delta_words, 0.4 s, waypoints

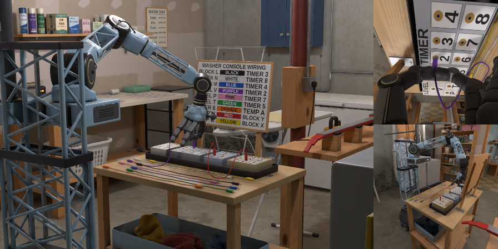R 27 505 2614, -15 98 13, -64 1 -77, 0, tips 0 -14 158, 30 118 162, 0 8 161, -30 119 162. Base. Camera 607, 0 16 99, 100 1 0

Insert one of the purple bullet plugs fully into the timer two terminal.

R left 1 down 18 tipaway 0t500523483i500487508m500465471r500487509 B500500500
